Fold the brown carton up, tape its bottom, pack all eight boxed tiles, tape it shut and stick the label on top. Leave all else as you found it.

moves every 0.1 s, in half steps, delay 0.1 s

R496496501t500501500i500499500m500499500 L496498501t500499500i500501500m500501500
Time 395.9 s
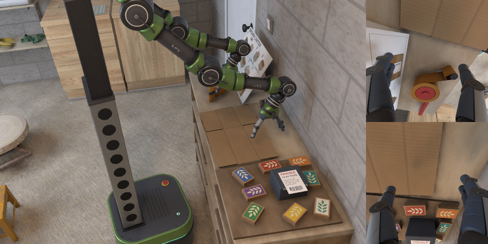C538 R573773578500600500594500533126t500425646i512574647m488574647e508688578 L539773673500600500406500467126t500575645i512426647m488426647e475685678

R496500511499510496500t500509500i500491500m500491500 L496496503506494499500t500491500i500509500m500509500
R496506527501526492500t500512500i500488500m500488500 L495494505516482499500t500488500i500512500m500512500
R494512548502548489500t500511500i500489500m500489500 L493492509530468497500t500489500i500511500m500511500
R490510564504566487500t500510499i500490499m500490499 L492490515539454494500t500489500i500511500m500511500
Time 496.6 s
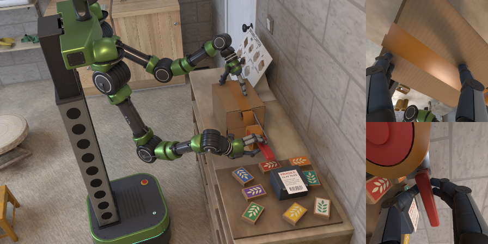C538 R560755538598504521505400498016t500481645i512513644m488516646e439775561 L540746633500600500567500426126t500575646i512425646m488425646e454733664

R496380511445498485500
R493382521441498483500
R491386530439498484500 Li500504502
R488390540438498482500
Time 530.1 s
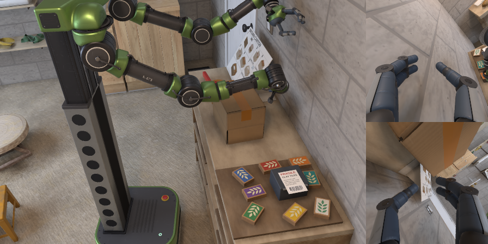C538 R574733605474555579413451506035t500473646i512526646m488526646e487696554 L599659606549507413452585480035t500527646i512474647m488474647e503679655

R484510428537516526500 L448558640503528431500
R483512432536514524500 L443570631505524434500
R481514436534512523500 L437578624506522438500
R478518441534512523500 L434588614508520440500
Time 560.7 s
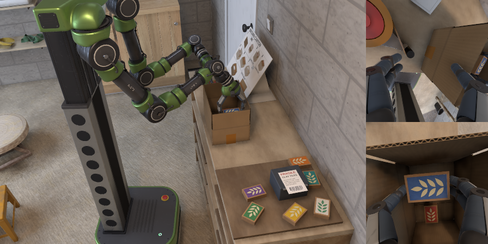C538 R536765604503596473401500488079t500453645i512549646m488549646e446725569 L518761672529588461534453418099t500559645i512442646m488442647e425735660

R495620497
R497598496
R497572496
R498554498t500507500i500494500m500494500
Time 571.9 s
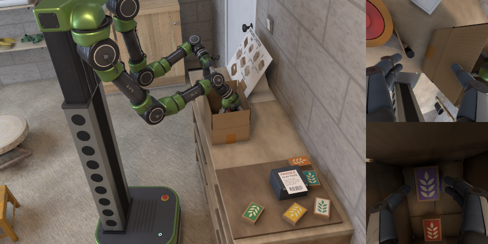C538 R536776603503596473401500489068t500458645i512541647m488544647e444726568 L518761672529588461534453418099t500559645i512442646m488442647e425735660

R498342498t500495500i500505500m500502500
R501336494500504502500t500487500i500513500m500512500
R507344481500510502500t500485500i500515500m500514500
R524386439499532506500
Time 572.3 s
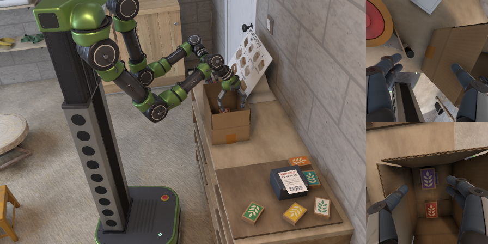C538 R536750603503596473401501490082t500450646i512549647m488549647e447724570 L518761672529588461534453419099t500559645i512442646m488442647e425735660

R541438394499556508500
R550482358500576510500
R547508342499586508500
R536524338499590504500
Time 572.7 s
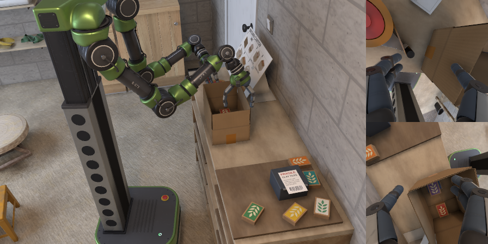C538 R542740586490596475403496522097t500442645i512557647m488557647e457719569 L518761672529588461534453419099t500559645i512442646m488442647e425735660

R526534336496590499500
R518542337495590495500
R512548338495588493500
R506554339494586489500
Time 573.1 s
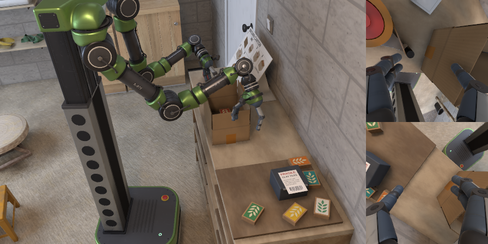C538 R547746559478596482427496569097t500442645i512557647m488557647e465716561 L518761672529588461534453419099t500559645i512442646m488442647e425735660

R500558340492584487500
R494560341491582485500
R490560343491582483500
R488560344491580481500
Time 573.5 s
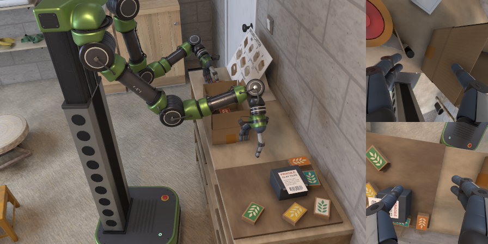C538 R547756532478597490469503595098t500442645i512557647m488557647e468715550 L518761672529588461534453418099t500559645i512442646m488442647e425735660

R487560344491578481500
R484556340492576479500
R482550341496574478500
R483542347500572476500
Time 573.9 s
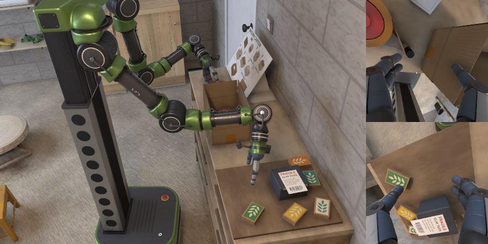C538 R546766505485599494516508598098t500442645i512557647m488557647e470714538 L518761672529588461534453418099t500559645i512442646m488442647e425735660

R485534359502568477500
R489522384503556479500
R490514414503542483500
R494506450502524489500
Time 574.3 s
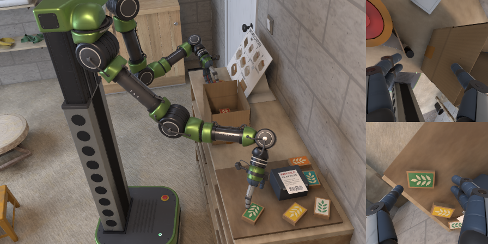C538 R544772482497600499552502586098t500442645i512557647m488557647e472710526 L518761671529588461534453418099t500559645i512442646m488442647e425735660

hold
hold
hold
hold
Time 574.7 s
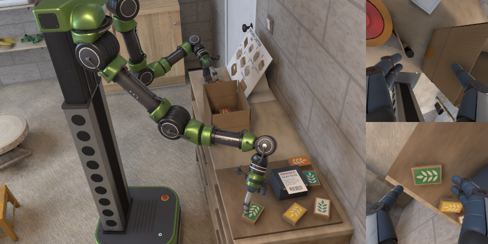C538 R543773478500600500558500581098t500442645i512557647m488557647e473708522 L518761671529588461534453418099t500559645i512442646m488442647e425735660

hold
hold
hold
R498498502
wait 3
R498518500t500502500i500498500m500498500
R498542498t500504500
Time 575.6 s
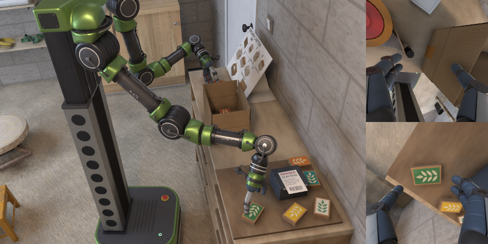C538 R544773478500600500558500582097t500442645i512557647m488557647e473708522 L518761671529588461534453418099t500559645i512442646m488442647e425735660

R498566498t500502500
R498576498t500504500i500497500m500497500
R496570501t500499500i500499500m500499500
R496556501t500504500i500497500m500497500
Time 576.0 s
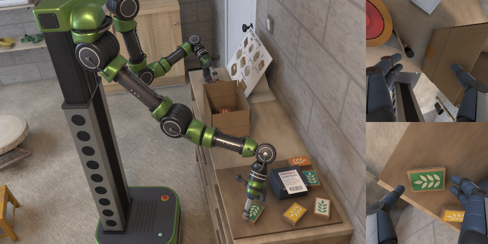C538 R544784478500600500558500582091t500445645i512554647m488554647e475706521 L518761671529588461534453418099t500559645i512442646m488442647e425735660

R496534503t500505500i500495500m500495500
hold
Rt500505500i500495500m500495500
Rt500504500i500495500m500495500
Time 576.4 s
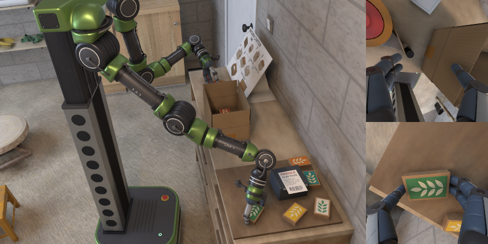C538 R544790478500600500558500581083t500450645i512550647m488550647e478702520 L518761671529588461534453418099t500559645i512442646m488442647e425735660

Rt500508500i500495500m500495500
Rt500515499i500489500m500489500
Rt500520499i500486500m500486500
R496494501t500517499i500487500m500487500
R498474500t500516499i500486500
R498448502t500513500i500488500m500488500
R501416516502494502500t500512500i500489500m500489500
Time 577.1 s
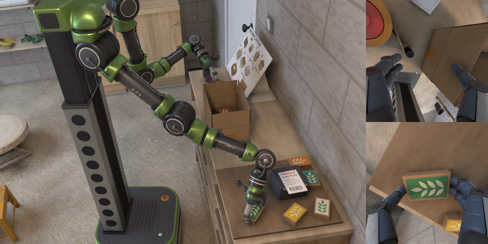C538 R544789478500600500558500581078t500453645i512549647m488549647e477703520 L518761671529588461534453418099t500559645i512442646m488442647e425735660

R502398538507486503500t500511500
R511406579511468506500i500490500m500490500
R519424618515452508500
R528436645516440510500
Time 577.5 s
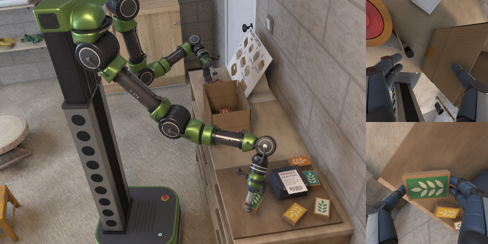C538 R545774484499600503552498586079t500452645i512548647m488548647e473709524 L518761671529588461534453418099t500559645i512442646m488442647e425735660

R528436656513436508500
R526434658509434505500
R520432657509434503500
R513432656506434501500
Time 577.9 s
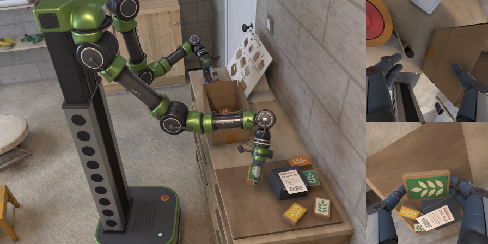C538 R550764509492599509518493598079t500452645i512549647m488548647e472712535 L518761671529588461534453418099t500559645i512442646m488442647e425735660

R510430657506434499500
R502434658504432499500
R496436661504430497500
R490440662501428496500
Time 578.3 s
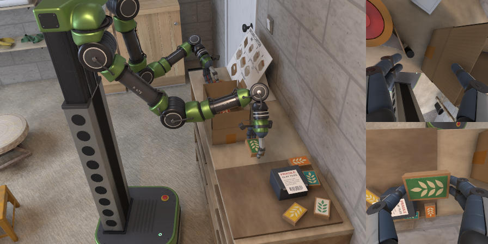C538 R552752536488599508479490597079t500452645i512549647m488548647e470714546 L518761672529588461534453418099t500559645i512442646m488442647e425735660

R484442661501426496500
R476448660501424494500
R470454661503424493500
R462462662503422491500
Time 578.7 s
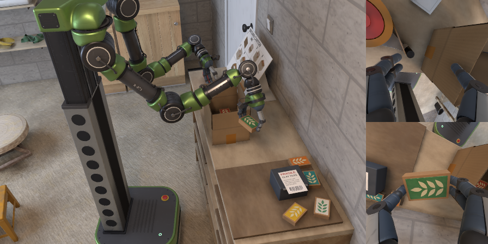C538 R550743563488599502440491579079t500452645i512549647m488548647e467716557 L518761672529588461534453418099t500559645i512442646m488442647e425735660

R458468663503420491500
R452478664503416491500
R449486660503416491500
R448496652505420491500
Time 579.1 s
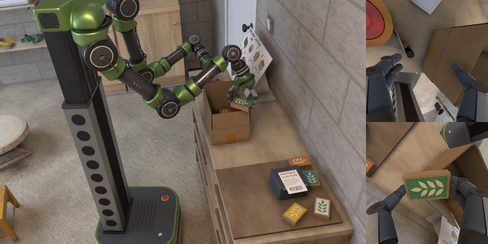C538 R544737591493600499410494543079t500452645i512549647m488548647e461718567 L518761672529588461534453418099t500559645i512442646m488442647e425735660

R450502638507428491500
R455506611507442493500
R465508583505456495500
R480504548504474497500
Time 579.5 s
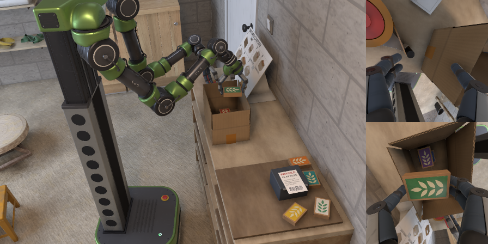C538 R536737616499600498400499500079t500452645i512549647m488548647e454719574 L518761672529588461534453418099t500559645i512442646m488442647e425735660

R489502522
hold
R498498498502500500500
R497498496
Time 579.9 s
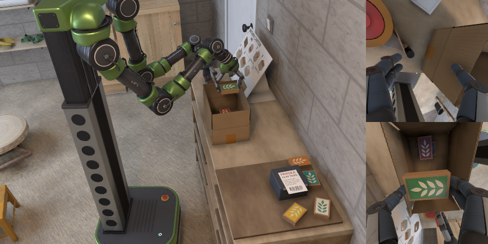C538 R534738622500600500401500489079t500452645i512549647m488548647e453720575 L518761672529588461534453418099t500559645i512442646m488442647e425735660

hold
R498510498
R498532498
R497566496
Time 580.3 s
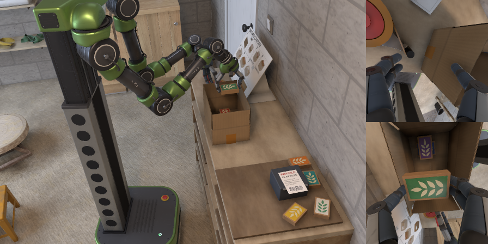C538 R534738622500600500401500489079t500452645i512549647m488548647e453720575 L518761672529588461534453418099t500559645i512442646m488442647e425735660

R495598497
R495624497
R495640497
R495646497
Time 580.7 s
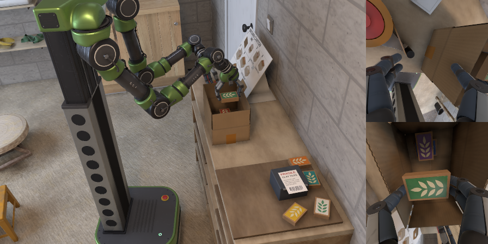C538 R534753622499600500401499489079t500452645i512549647m488548647e449723572 L518761672529588461534453418099t500559645i512442646m488442647e425735660

R495646497
R495634497
R495612497
R497586496
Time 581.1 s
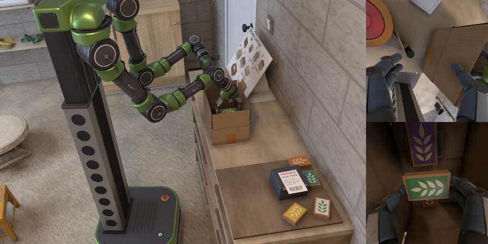C538 R533778622499600500401499489079t500452645i512549647m488548647e446725570 L518761672529588461534453418099t500559645i512442646m488442647e425735660

R497564496
R498544498t500506500i500495500m500495500
Rt500499500i500500501m500500501
Rt500498500i500502500m500502500
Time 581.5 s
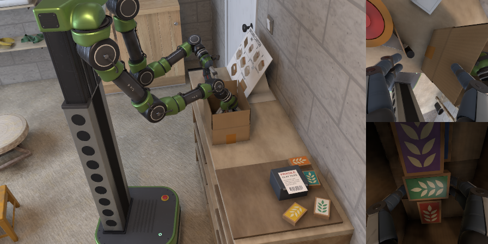C538 R533791622499600500401499489079t500452645i512549647m488548647e446725570 L518761672529588461534453418099t500559645i512442646m488442647e425735660

Rt500497500i500503500m500503500
Rt500497500i500503500m500503500
Ri500502500m500502500
R497488496t500494500i500504500m500505500
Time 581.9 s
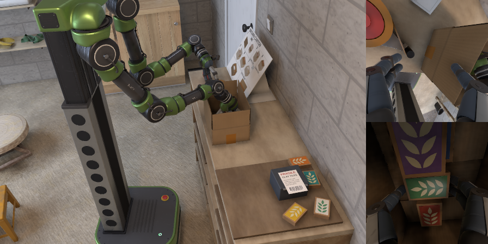C538 R533792622500600500401500489086t500449645i512552647m488552647e446725570 L518761672529588461534453418099t500559645i512442646m488442647e425735660

R497470496
R498442498
R498412498
R498388498
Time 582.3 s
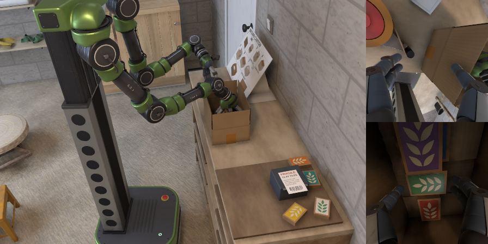C538 R533786621500600500401500489094t500443645i512555647m488556647e445725569 L518761672529588461534453418099t500559645i512442646m488442647e425735660

R498372498
R500364498i500501500
R500360498
R498362498
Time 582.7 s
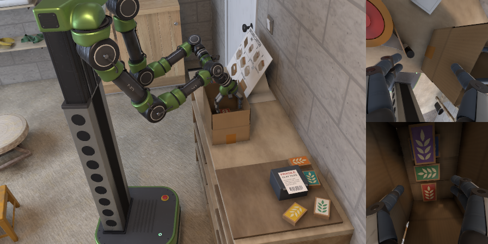C538 R533765622500600500401500489095t500443645i512555647m488556647e446725570 L518761672529588461534453419099t500559645i512442646m488442647e425735660

R498370498
R498388498
R498412498
R498432498 L498490498
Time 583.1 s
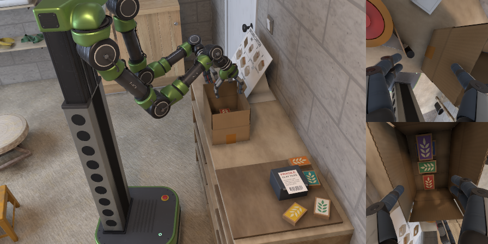C538 R533744622500600500401500489095t500443645i512556647m488556647e450722573 L518761672529588461534453418099t500559645i512442646m488442647e425735660

R498442498 L498474498
R498442498 L498454498
R498432498 L498436498
R498430498 L497430496
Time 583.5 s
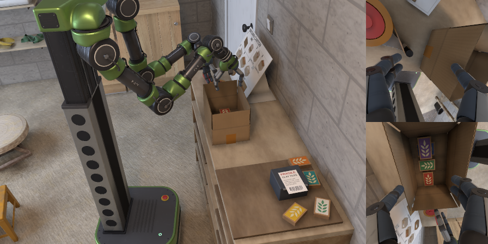C538 R533734622500600500401500489095t500443645i512556647m488556647e453719575 L518756672529588461534453418099t500559645i512442646m488442647e425735660

R498436498 L498436498
R498454498 L498454498
R497474496 L498474498
L497488496
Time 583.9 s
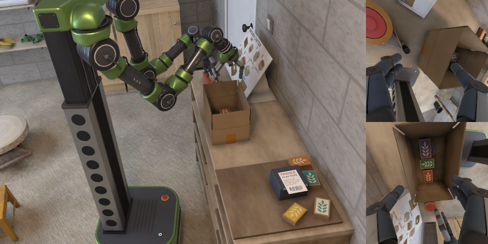C538 R533724622500600500401500489095t500443645i512556647m488556647e457716578 L518747672529588462534453418099t500559645i512442646m488442647e428734662

hold
hold
L498498498
hold
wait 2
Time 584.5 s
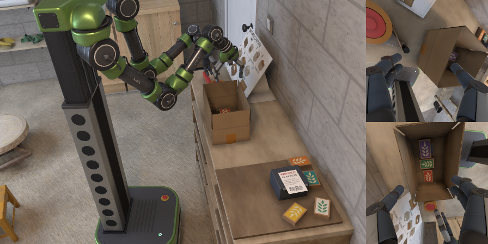C538 R533723621500600500401500489095t500443645i512556647m488556647e457716578 L518746672529588461534453418099t500559645i512442646m488442647e428734662

R497500496
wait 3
B500500501
B499496508
B499488520
B498480535
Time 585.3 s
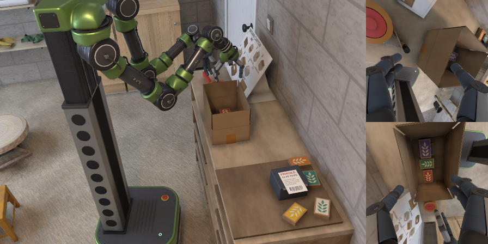C538 R533724622500600500401500488095t500443645i512556647m488556647e457716578 L517746672529588462534453419099t500559645i512442646m488442647e427734662

B498473548
B497467558
B497463566
B498461571
